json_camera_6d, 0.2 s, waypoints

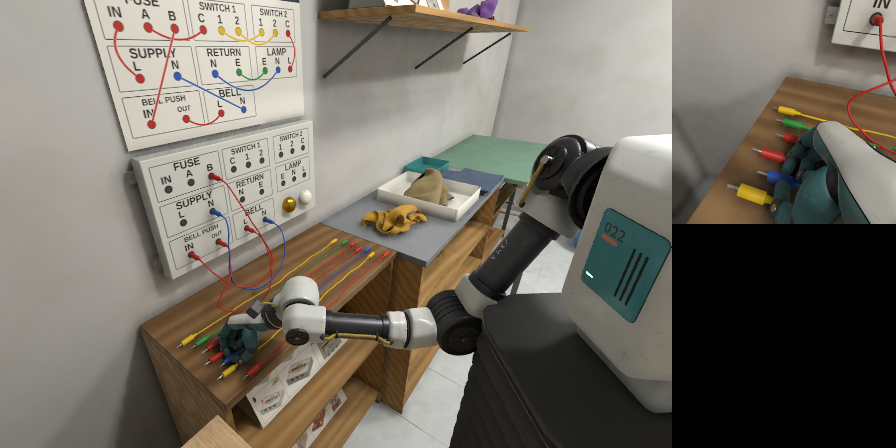R -232 298 732, -35 93 3, -79 -32 52, 1, tips 18 34 106, 19 57 108, 7 44 72, -10 40 64, -21 39 57. Base. Camera 1404, 0 -88 -47
{"arm": {"position": [-0.232, 0.298, 0.732], "rotation": [-0.498, -0.159, -0.852, -0.792, -0.317, 0.522], "gripper": 0.001, "thumb": [0.018, 0.034, 0.106], "index": [0.019, 0.057, 0.108], "middle": [0.007, 0.044, 0.072], "ring": [-0.010, 0.040, 0.064], "little": [-0.021, 0.039, 0.057]}, "base": [0.000, 0.000, 0.000]}

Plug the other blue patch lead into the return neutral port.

{"arm": {"position": [-0.232, 0.290, 0.727], "rotation": [-0.499, -0.158, -0.852, -0.792, -0.315, 0.523], "gripper": 0.000, "thumb": [0.018, 0.040, 0.103], "index": [0.019, 0.051, 0.105], "middle": [0.007, 0.044, 0.069], "ring": [-0.010, 0.040, 0.061], "little": [-0.020, 0.040, 0.055]}, "base": [0.000, 0.000, 0.000]}
